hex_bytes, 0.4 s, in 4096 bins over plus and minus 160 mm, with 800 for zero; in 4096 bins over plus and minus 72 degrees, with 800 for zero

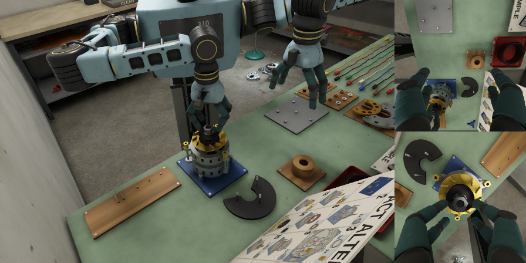R -3 442 553, 0 100 0, -96 0 28, 42, tips 19 -29 131, 19 29 131, -19 29 131, -19 -28 131. L 225 371 568, 0 100 0, 59 0 -81, 109, tips 19 63 132, 19 -62 132, -19 -63 131, -19 62 131. Base. Camera 611, -6 65 76, 100 9 0

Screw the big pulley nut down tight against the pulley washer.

8548BC8058027FE29E9E9800800800800800800800800800800800800800800800800800800074800800800800800800800800800800800800800800800
